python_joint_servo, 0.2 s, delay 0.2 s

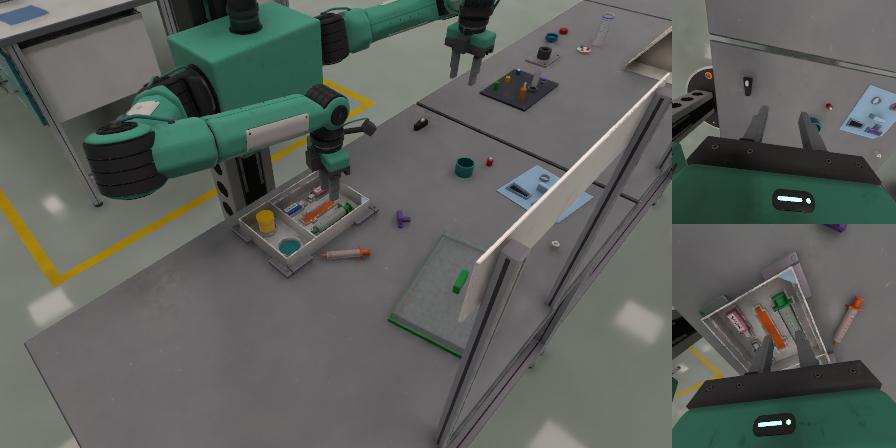R joints 113 33 -101 124 -73 81 -167, 432 -90 89, 0 0 -100, 96 -28 0, 32. L joints 105 74 -78 119 107 -111 -40, 439 382 186, 0 0 -100, 100 1 0, 46. Torso joints 459. Base. Camera 1002 -592 749, -52 47 -71, 69 72 -3
right.servo_j([1.971, 0.585, -1.768, 2.156, -1.280, 1.419, -2.917])
right.gripper.move(0.032)
left.servo_j([1.837, 1.284, -1.359, 2.075, 1.875, -1.934, -0.703])
left.gripper.move(0.046)
torso.move(0.459)
base.move(0.000, 0.000, 0.000)

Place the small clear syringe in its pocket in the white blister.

right.servo_j([1.951, 0.645, -1.827, 1.973, -1.303, 1.434, -2.873])
left.servo_j([1.837, 1.285, -1.359, 2.076, 1.874, -1.934, -0.704])
